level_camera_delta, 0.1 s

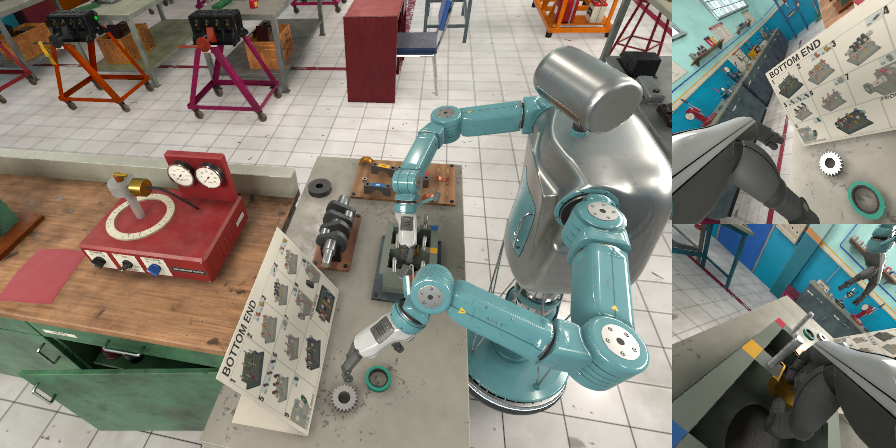R 151 881 752, 4 100 0, -20 0 -98, 15, tips 17 25 107, 17 66 108, 6 44 74. L 20 740 364, 0 100 0, 92 0 40, 96, tips 15 12 123, 21 -106 124, 4 -106 125. Base. Camera 938, -5 70 71, 100 7 0

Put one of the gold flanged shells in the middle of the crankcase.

R498501501500501499501t500497499i501495500m500500501 L500500500 B500500500
